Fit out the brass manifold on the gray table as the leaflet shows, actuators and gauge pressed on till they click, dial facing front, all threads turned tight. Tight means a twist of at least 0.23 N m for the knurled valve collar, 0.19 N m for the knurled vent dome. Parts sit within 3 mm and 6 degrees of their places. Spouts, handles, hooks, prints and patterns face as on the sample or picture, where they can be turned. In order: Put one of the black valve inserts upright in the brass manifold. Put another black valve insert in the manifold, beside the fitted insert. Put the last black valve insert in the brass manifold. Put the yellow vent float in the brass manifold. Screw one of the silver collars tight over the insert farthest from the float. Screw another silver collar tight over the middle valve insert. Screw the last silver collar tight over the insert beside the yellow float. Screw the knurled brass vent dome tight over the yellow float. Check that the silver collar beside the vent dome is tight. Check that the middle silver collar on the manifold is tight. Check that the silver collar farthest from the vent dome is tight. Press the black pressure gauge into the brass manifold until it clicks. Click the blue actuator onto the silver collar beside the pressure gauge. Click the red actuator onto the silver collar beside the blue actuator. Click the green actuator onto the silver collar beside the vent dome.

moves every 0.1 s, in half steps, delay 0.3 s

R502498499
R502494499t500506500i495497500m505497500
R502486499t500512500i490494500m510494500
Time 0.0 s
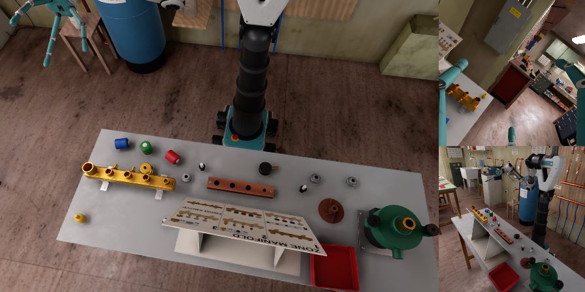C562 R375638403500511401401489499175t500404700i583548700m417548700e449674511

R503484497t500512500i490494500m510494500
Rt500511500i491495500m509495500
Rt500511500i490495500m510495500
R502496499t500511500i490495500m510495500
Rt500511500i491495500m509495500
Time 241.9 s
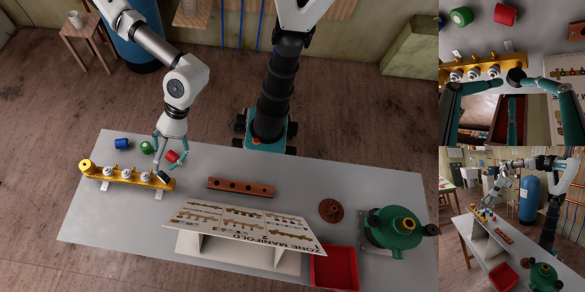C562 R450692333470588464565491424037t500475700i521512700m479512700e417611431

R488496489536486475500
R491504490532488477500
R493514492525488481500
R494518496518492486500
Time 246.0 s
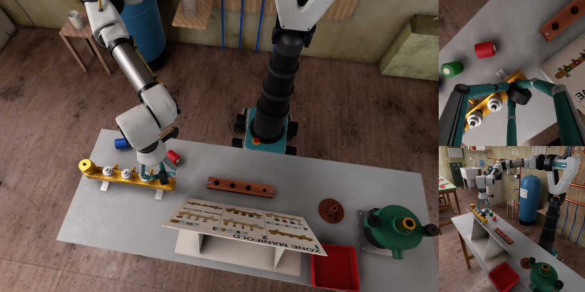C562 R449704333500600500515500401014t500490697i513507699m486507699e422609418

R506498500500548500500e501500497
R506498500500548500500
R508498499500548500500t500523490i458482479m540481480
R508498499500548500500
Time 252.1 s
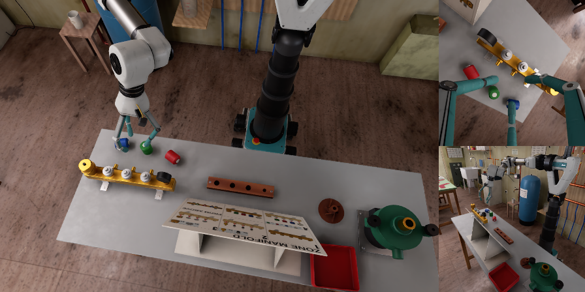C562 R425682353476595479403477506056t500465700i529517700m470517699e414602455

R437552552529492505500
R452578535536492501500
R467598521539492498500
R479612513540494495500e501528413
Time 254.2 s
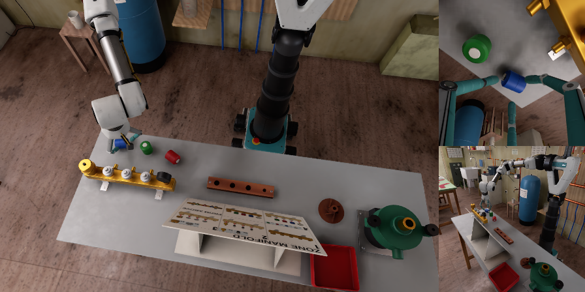C562 R404720371476595521404480482056t500465700i529517700m470517699e416611439

R501514504t500505500
Rt500505500i495497500m504498500
Rt500505500i495497500m504498500
R503498501498502501500t500505500i495497500m504498500
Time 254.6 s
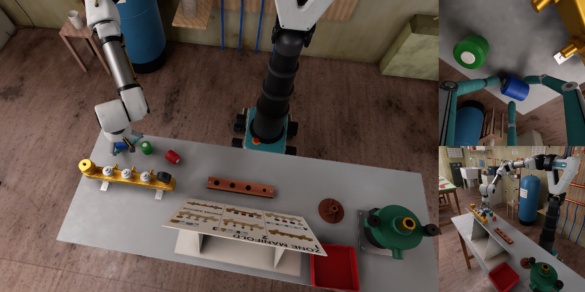C562 R403727372476595521404480482051t500468700i527516700m472516699e416613438

Rt500505500i499500500m499500500
Rt500505498i492496497m507496498
Rt500515495i479488492m521488493
Rt500524491i467481486m534481487
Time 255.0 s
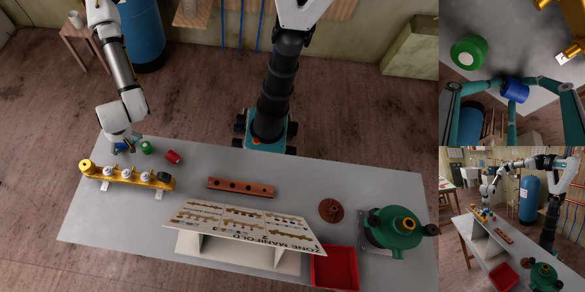C562 R403728372476595521404480483042t500474700i523513700m475515700e416614438

Rt500526491i465480485m536480485
hold
R503494501t500523492i465481485
R503488501m535481486
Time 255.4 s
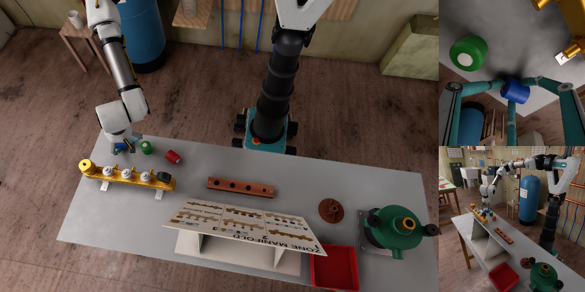C562 R403728372476595521404480483037t500478698i521512699m476513699e416614438

R503482501i464481485
R503472501500496500500
R504466501500492500500
R506462498499484498500
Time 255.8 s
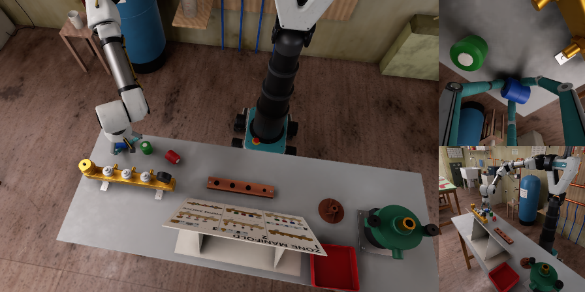C562 R403728372476595521404480483036t500478698i521512699m477513699e416614438

R509462495496478495500i464482485m536482486
R510468492496468493500
R512476492496460493500
R516484491496456493500
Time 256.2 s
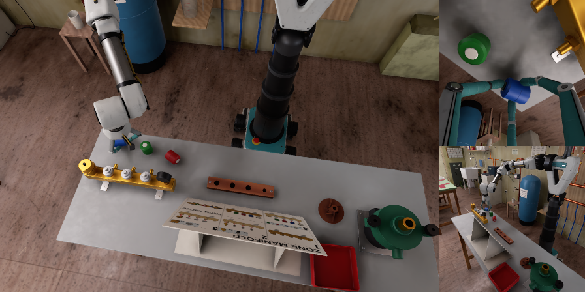C562 R403723372476595519404480479036t500478698i521512699m477513699e416612440

R514488491496454493500
R515488489494454496500
R514486491494452496500
R514486491493452498500
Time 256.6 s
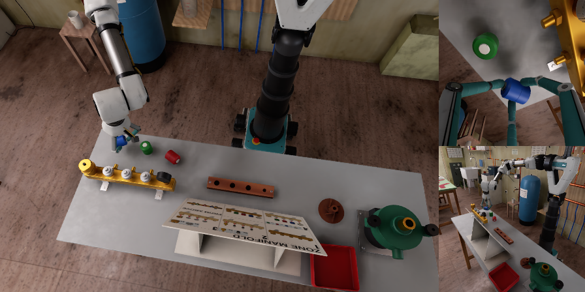C562 R405719370476596512410483459035t500479698i521512699m477513699e415610445

R512484492493452498500t500522493i463483484m537483485
R514484491494452500500
R512484492494454500500
R514484491494454502500i464483485
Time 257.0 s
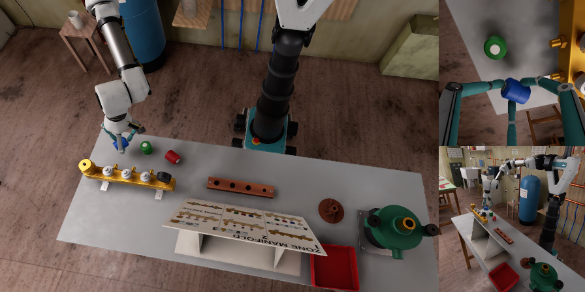C562 R407717367477597502425484436035t500479698i521512699m477513699e414608449

R512484492493454504500
R514484491493452504500
R512484492494452506500
R512484492494452506500i463484485
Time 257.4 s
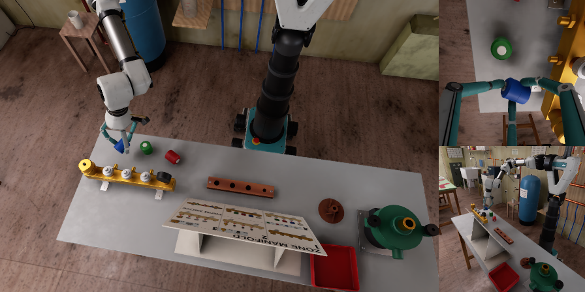C562 R409715364478597491449481416036t500479698i521512699m477514699e414606455

R514486491494454508500
R514486491492454509500
R515486493493454511500
R513484494493454511500
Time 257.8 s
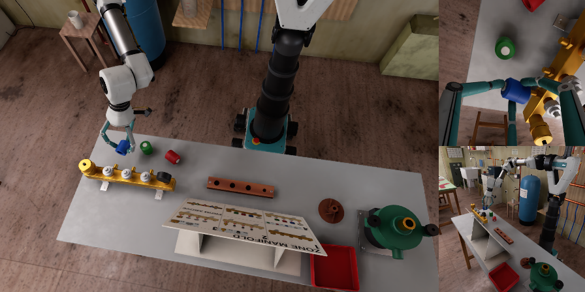C562 R411713362479596482473476407036t500479698i521512699m477514699e414605458

R512484492494454513500
R512484492492456513500
R514486491492456513500i463485485m538483485
R513486494492456515500
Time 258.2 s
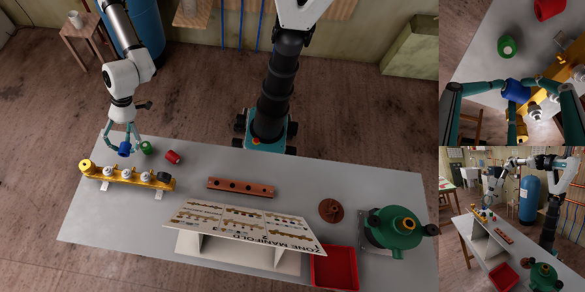C562 R413710360480594472501472404036t500479698i521512699m477514699e414604462

R514486491493456517500
R513484489492456520500
R514486491492456520500t500520494i462485485m538484485
R512486492492456520500
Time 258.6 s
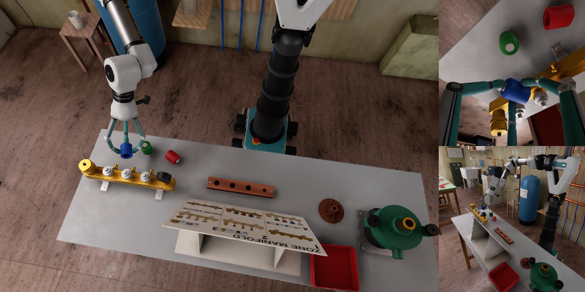C562 R414708357481591463529469409035t500479698i521513699m477514699e414603466

R512486492492458520500
R512486492490460522500
R514486491491460524500e504500518
R515486493491460524500e503500516
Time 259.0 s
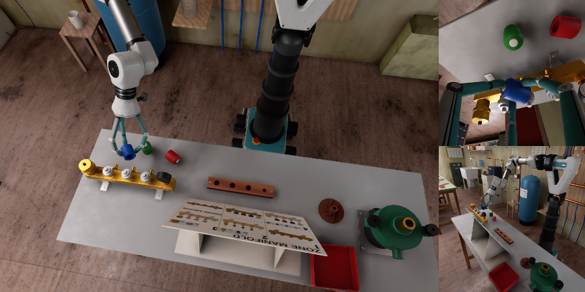C562 R416706355482587454556470422036t500479698i521513699m477514699e415602469

R514486491491460524500
R511484490492460526500
R512486492492462526500
R512486492490462528500
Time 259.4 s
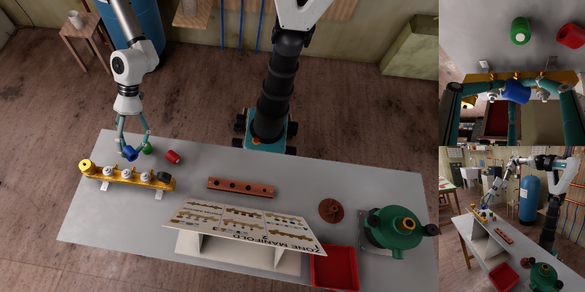C562 R418704352483582445576476440036t500480698i521513699m477515699e415601471

R512488492490464528500
R514488491491464530500
R513486489491464530500t500518495i461485484m538484485
R513486489489464531500
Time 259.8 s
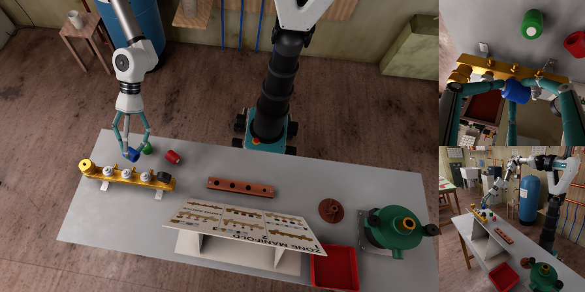C562 R420701350484575436593489464036t500480698i521513699m477515699e415601473

R512486492490466533500
R514486491490466533500
R513486489490468535500
R513486489490468535500
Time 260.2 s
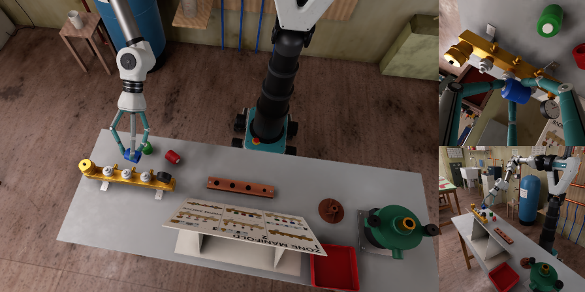C562 R422699347485570430598503482036t500479698i521513699m477515699e415601473

R513486489490470535500
R511484490490470535500
R513484489489472535500
R513486489489472537500
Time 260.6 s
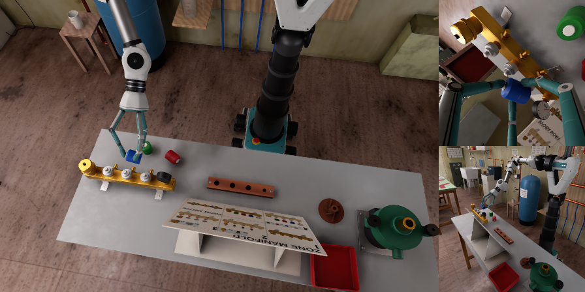C562 R424697345486562423597523501036t500479698i521513699m477515699e415601473

R515486489489472537500
R513486489490474539500
R515484489490476539500
R515486489488476540500
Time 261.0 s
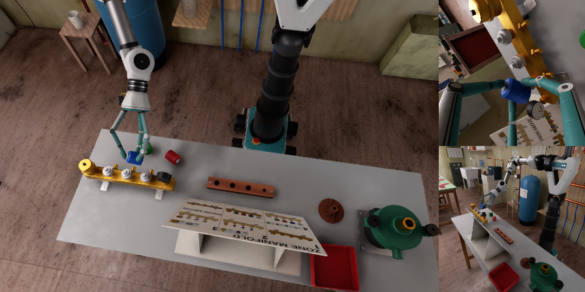C562 R426695343487555417588544516036t500479698i521513699m477515699e415602472

R515486487488478540500
R513488487488478542500t500517495i461486483m538485484
R515490489488480542500
R515492489489480544500
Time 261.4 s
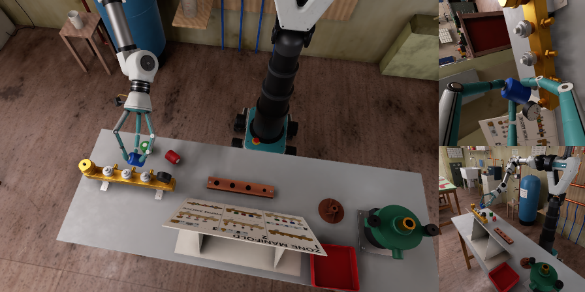C562 R427692341488546412572565525036t500480698i521513699m477515699e415603471

R517496488489482544500
R515502487489482544500e496514470
R515506487488484542500e495514466
R515508487488484542500e498514461
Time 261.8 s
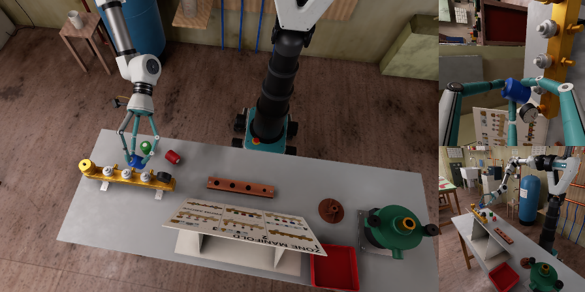C562 R429690338489537408550582527036t500480698i521513699m477515699e415604468

R515512489488486542500
R514516491491490537500
R513520494492492528500t500516496i460486484m539485484
R507522496496496518500
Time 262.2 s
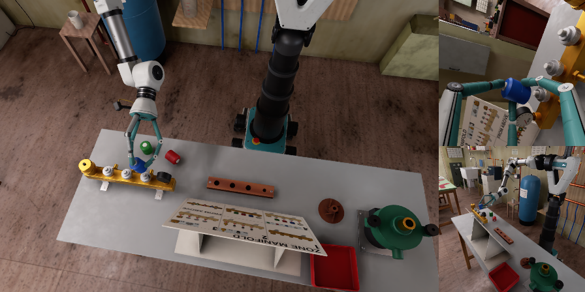C562 R431691335490528405524594525036t500480698i521513699m477515699e414607462

R506520498497498511500
R504514499
R503506501499500503500
hold
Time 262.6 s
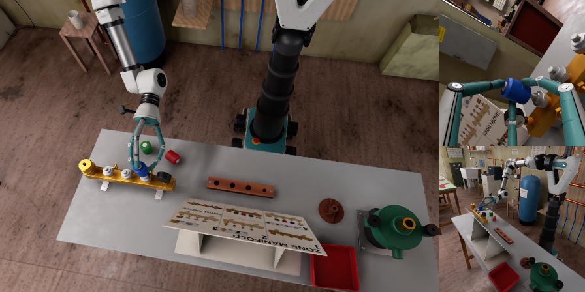C562 R433694333491522403505598522036t500479698i521513699m477515699e414611456

hold
hold
R503500501
R502506499
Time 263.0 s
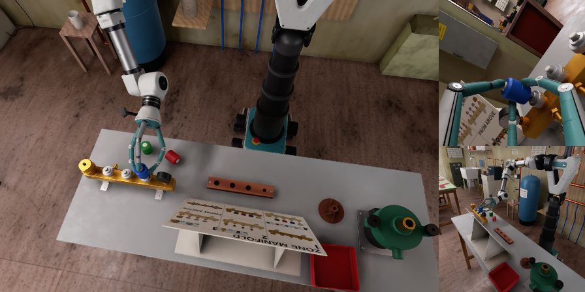C562 R433697333491521403502598521036t500479698i521513699m477515699e415612454

R502514499499500498500
R502518499
R503522501
R503522501t500515496i460487483m539486484
R503524501
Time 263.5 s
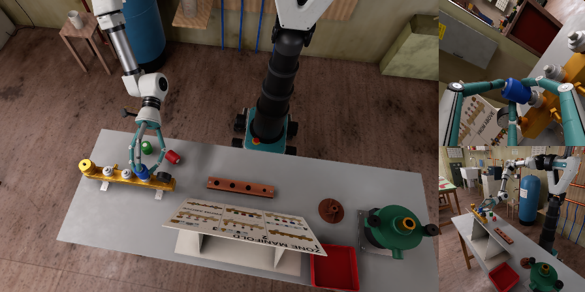C562 R433698333491521403502598521036t500479698i521513699m477515699e415613453

R504524501498500501500
R503528503
R503534503e504514473
R503532503
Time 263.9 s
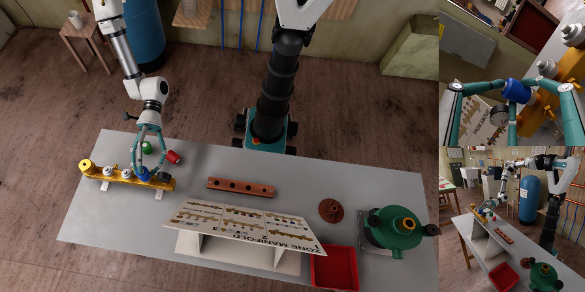C562 R433702333491521403503598520036t500479699i521513699m477514699e415615451

R503532501t500529489i466484486m533484487
hold
hold
hold
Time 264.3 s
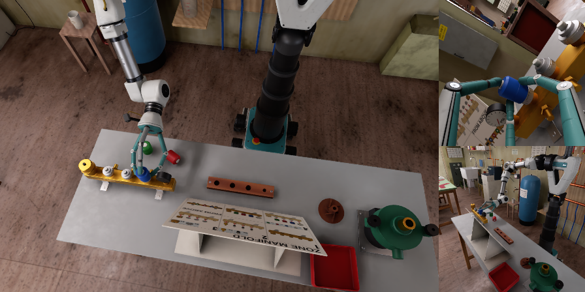C562 R433704333491518402503598517037t500473700i521507698m477509697e416617447

hold
R503512501t500517496i482495495m517495495
R503500501t500501500i500500501m500500501
R503490501t500499500i501501500m499501500
R504480501t500499500i501501500m499501500
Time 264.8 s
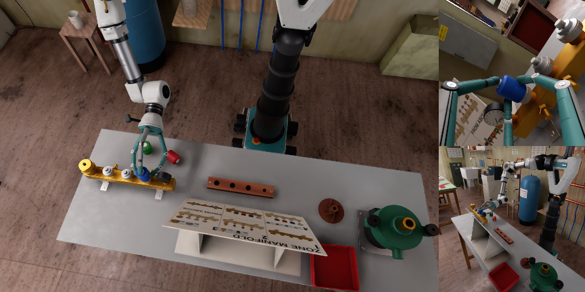C562 R433705333491517402503599517038t500469699i521503697m477505697e416618446

R504480499502500499500t500499499i501502499m499501499
R503484501t500497500i501501500m499501500
R504486505i503502500m498502500
R504484511t500500501i502501500
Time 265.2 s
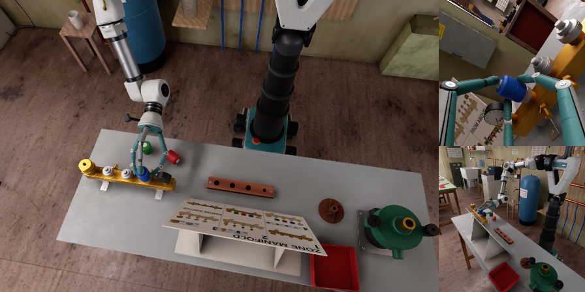C562 R433704333491520402503598520043t500467699i524504698m474506698e415616449

R506474519t500501500i503503500m497503500
R506466530501502497500i504507501m498505501
R510458537506502494500i503508501m499507501
R513456544510506491500i502507501m500506501
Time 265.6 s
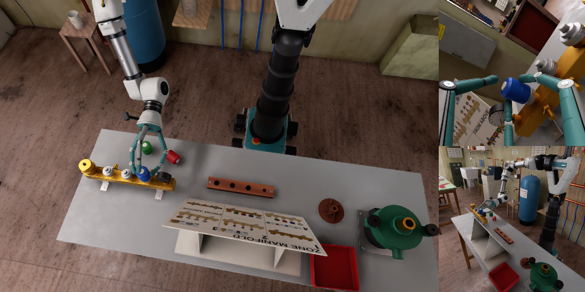C562 R433702333491520402503598520048t500465699i526506698m472508698e415615450

R517458545516508486500i501504501m500504501
R521464546521512480500i500503501
R525474542526516477500i500502500
R528484541530520475500
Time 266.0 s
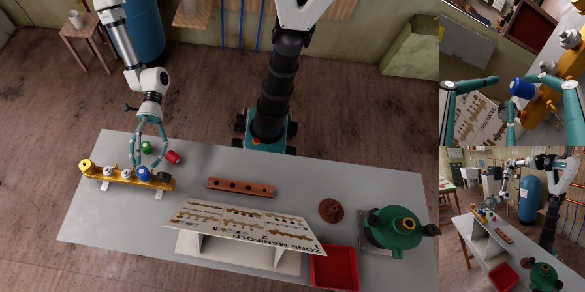C562 R434696339490524403507597523053t500466699i529514699m471515699e414610459

R530496539532524475500
R530504539530526475500
R529510537530528475500m500501500
R527512537529530478500
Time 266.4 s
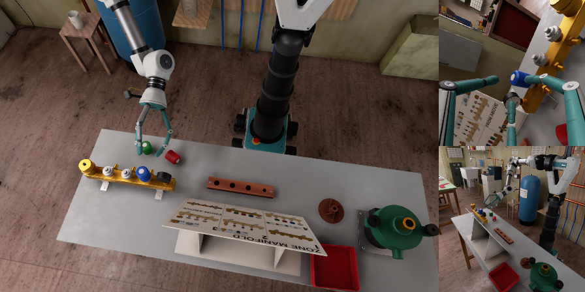C562 R437693347485539409521591536055t500466699i529517699m471516699e415604470

R528516535529532478500
R530520532529532480500
R532524527528534482500
R533526525529536484500
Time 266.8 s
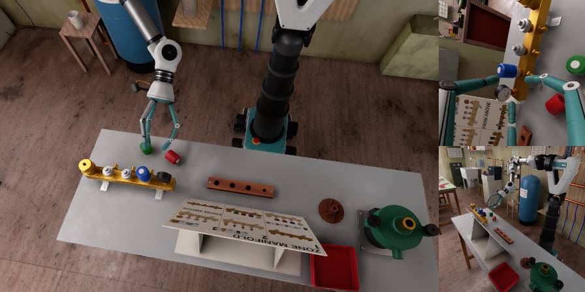C562 R441695354479557421541579546055t500466699i529517699m471517699e415603472

R535528518527538487500
R535530510528540489500
R534532499527540491500e501532401
R533534491525540492500
